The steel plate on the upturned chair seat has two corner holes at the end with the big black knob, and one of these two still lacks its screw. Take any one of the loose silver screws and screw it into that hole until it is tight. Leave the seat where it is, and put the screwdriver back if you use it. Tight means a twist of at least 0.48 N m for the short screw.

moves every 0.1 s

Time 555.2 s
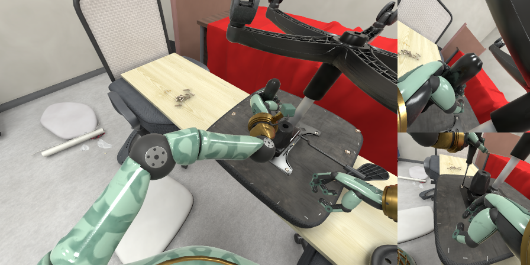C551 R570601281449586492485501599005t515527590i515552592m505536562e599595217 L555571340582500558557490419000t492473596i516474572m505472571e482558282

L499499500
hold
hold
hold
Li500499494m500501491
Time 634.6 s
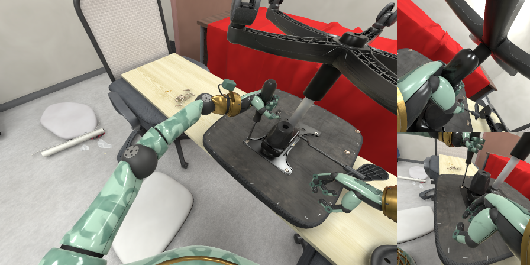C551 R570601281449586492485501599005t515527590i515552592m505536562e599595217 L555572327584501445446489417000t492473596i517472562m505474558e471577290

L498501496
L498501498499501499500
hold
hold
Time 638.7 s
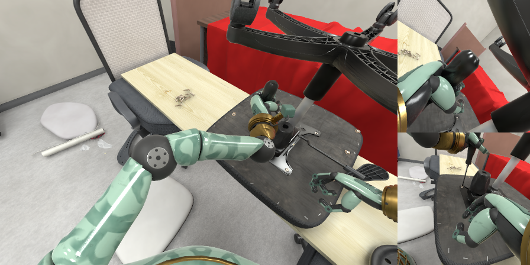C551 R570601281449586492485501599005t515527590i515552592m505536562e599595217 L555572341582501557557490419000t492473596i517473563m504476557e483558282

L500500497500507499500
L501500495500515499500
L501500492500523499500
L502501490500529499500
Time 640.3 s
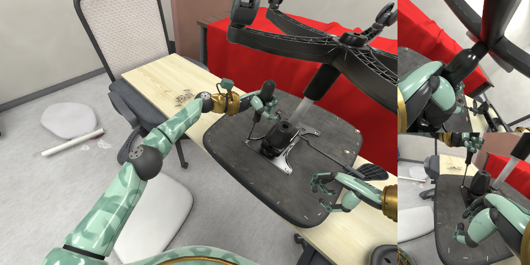C551 R570601281449586492485501599005t515527590i515552592m505536562e599595217 L554572326581502441441490420000t492473596i517473563m504476556e472577290

Li500502505m500502507
Li500501506m500499512
Li500501506m501497514
Li500500507m501497513
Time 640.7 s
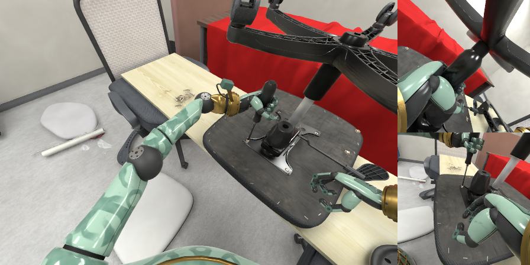C551 R570601281449586492485501599005t515527590i515552592m505536562e599595217 L554573326581501441441490420000t492474596i517474568m504476566e472577289

Li500501506m500502506
Li500500502m500503503
Lm500500499
hold
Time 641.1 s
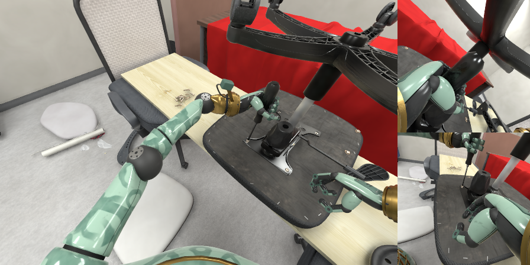C551 R570601281449586492485501599005t515527590i515552592m505536562e599595217 L554573326581500441441490420000t492474596i517475572m505476573e472577289

Li499499499m500497498
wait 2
Lm500499500
L499499498500499500500
L500499500500493500500
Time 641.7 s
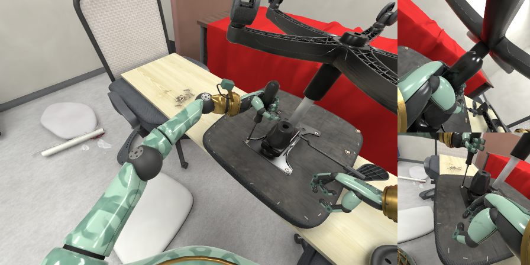C551 R570601281449586492485501599005t515527590i515552592m505536562e599595217 L555572326582500443443490419000t492473596i516474572m505473571e472577289

L501499502500486500500
L502499504501477500500
L504498506501469500500
L503497507500464499500e501448495
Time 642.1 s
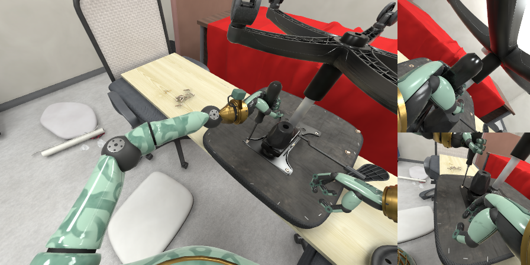C551 R570601281449586492485501599005t515527590i515552592m505536562e599595217 L558572330597500477477490403000t492473596i516474572m505473571e462572291

L501498510500461498500m500499500
L497501514500458500500
L495500515500457500500
L495500511500462501500e541501483
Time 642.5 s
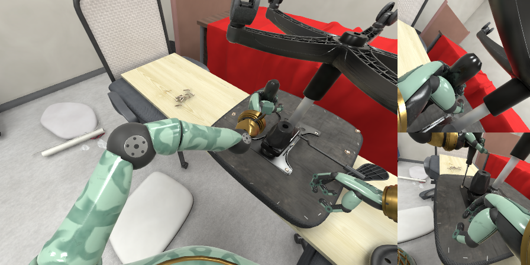C551 R570601281449586492485501599005t515527590i515552592m505536562e599595217 L556572339593499538537491408000t492473596i516474572m505472571e475553284

L496500506500471501500e530517492
L497501504500482500500e519520497
L498501501500492500500
hold
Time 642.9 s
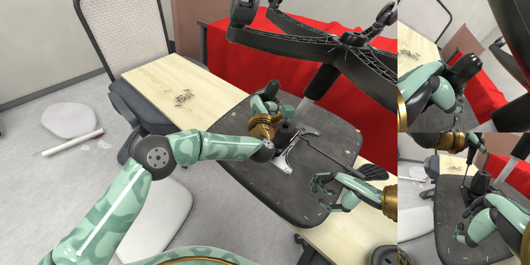C551 R570601281449586492485501599005t515527590i515552592m505536562e599595217 L555572341582500558557491419000t492473596i516474572m505472571e483559282

hold
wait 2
Li500500494m500501490
hold
Li500499494m500502489
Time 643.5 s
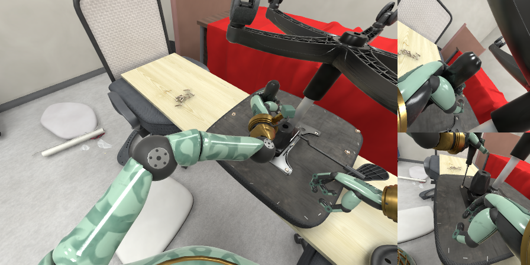C551 R570601281449586492485501599005t515527590i515552592m505536562e599595217 L555572341582500558557491419000t492473596i516474567m505473566e483559282

Li500498495m500501488
Li500498495m500502487
Li500499494m500501487
Li500499493m500499490
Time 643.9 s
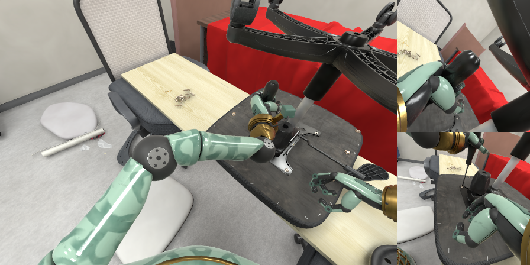C551 R570601281449586492485501599005t515527590i515552592m505536562e599595217 L555572341582500558557491419000t492473596i516472565m505476559e483559282

Lm500498493
hold
hold
L500499497500507499500
L501500495500515499500
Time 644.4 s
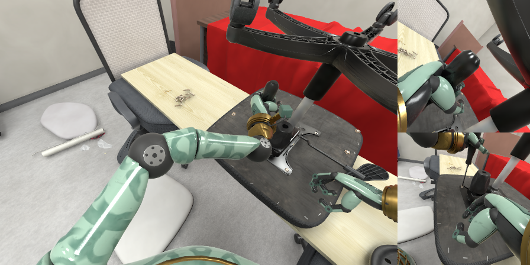C551 R570601281449586492485501599005t515527590i515552592m505536562e599595217 L556572340586500551551491414000t492474596i516472565m504476558e481558282

L501500492500523499500
L502501489499530499500
L501501488499532499500
L500501488500533500500
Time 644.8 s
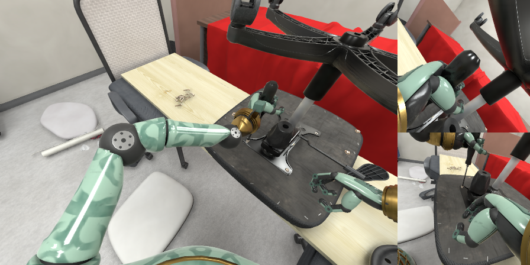C551 R570601281449586492485501599005t515527590i515552592m505536562e599595217 L557572334600500509509490401000t492474596i516472564m504476558e469558288

L500501488500533500500
L498500488500533500500
L495500490500533500500
L493501492499531499500
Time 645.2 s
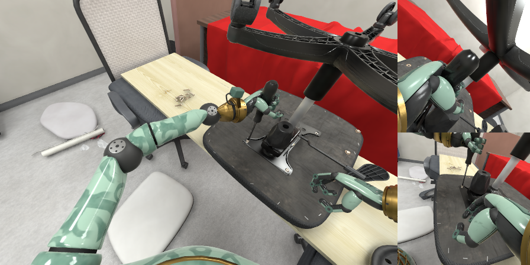C551 R570601281449586492485501599005t515527590i515552592m505536562e599595217 L556572329592502461462490408000t492474596i516472564m505476557e462573291

L493501491499526499500
L495501491500519499500
L497501494500510499500
hold
